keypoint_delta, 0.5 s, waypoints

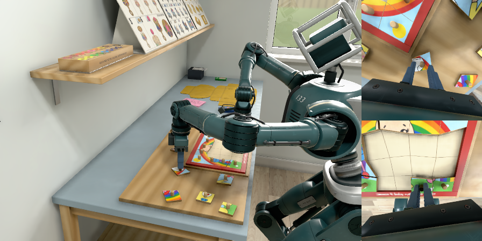R 261 573 1188, 1 100 0, 4 0 100, 11. L 10 573 1001, 0 100 1, 3 1 -100, 30. Base. Camera 1409, 1 38 93, 100 -2 0

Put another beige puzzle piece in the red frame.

R505510503501501511500501489 L500516500 B500500500
